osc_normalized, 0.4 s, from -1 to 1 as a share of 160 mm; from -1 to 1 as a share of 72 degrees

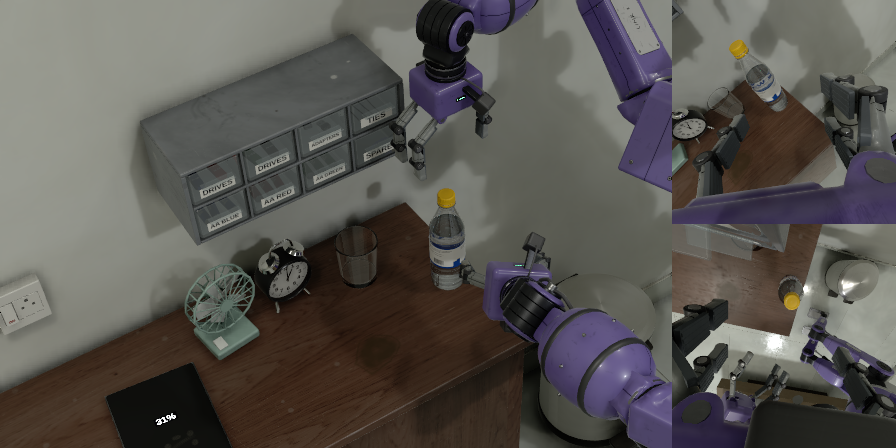R 409 -399 331, 0 0 -100, -100 -2 0, 128. L 423 -233 201, -33 -78 -54, -86 49 -18, 94. Camera 1178 763 1540, -31 -65 -70, -86 50 -8

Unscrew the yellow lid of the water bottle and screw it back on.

[-0.088, 0.082, -0.329, -0.004, 0.000, -0.358, -1.00, -0.026, -0.450, -0.295, -0.146, 0.180, 0.200, -0.47]
